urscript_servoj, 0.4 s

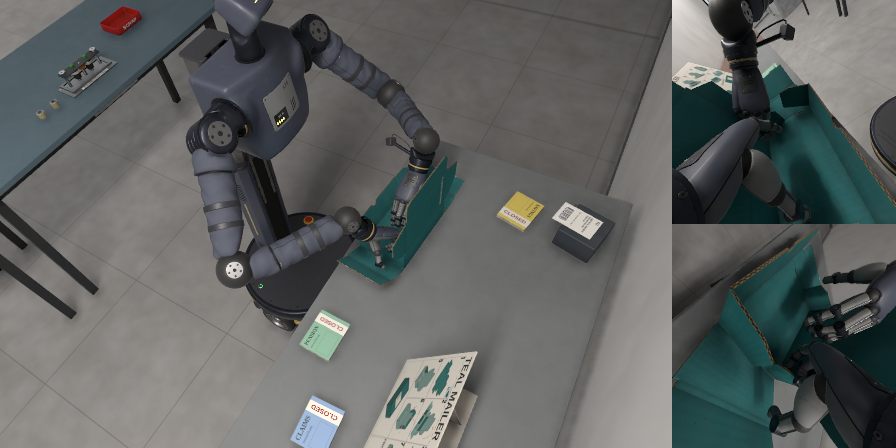R joints 41 43 -65 110 37 -57 -28, 517 -132 48, 49 -28 -82, 19 96 -21, 41, tips 15 8 117, 15 85 118, 7 43 72, -10 40 66, -22 39 60. L joints 39 23 -46 95 69 -78 -42, 480 28 80, 1 0 -100, -1 100 0, 96, tips 16 18 120, 21 -111 122, 4 -111 123, -12 -111 119, -28 -109 99. Torso joints 748. Base. Camera 837 -760 1255, -36 45 -82, 86 51 -10
servoj([0.7167, 0.7509, -1.1281, 1.9282, 0.6435, -0.9872, -0.4957]) # right
rq_move(147) # right
set_thumb([0.015, 0.008, 0.117]) # right
set_index([0.015, 0.085, 0.118]) # right
set_middle([0.007, 0.043, 0.072]) # right
set_ring([-0.010, 0.040, 0.066]) # right
set_little([-0.022, 0.039, 0.060]) # right
servoj([0.6884, 0.4078, -0.8056, 1.6644, 1.2018, -1.3659, -0.7295]) # left
rq_move(0) # left
set_thumb([0.016, 0.018, 0.120]) # left
set_index([0.021, -0.111, 0.122]) # left
set_middle([0.004, -0.111, 0.123]) # left
set_ring([-0.012, -0.111, 0.119]) # left
set_little([-0.028, -0.109, 0.099]) # left
set_torso([0.748])
set_base([0.000, 0.000, 0.0000])

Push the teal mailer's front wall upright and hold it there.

servoj([0.7127, 0.7400, -1.1415, 1.8958, 0.6386, -0.9880, -0.5047]) # right
rq_move(143) # right
set_middle([0.006, 0.047, 0.082]) # right
set_ring([-0.010, 0.040, 0.065]) # right
set_little([-0.021, 0.039, 0.059]) # right
servoj([0.6051, 0.4883, -0.7392, 1.8651, 1.0450, -1.3075, -0.3979]) # left
set_thumb([0.015, 0.018, 0.120]) # left
set_index([0.021, -0.111, 0.121]) # left
set_middle([0.004, -0.111, 0.122]) # left
set_torso([0.747])
set_base([0.000, 0.000, 0.0003])
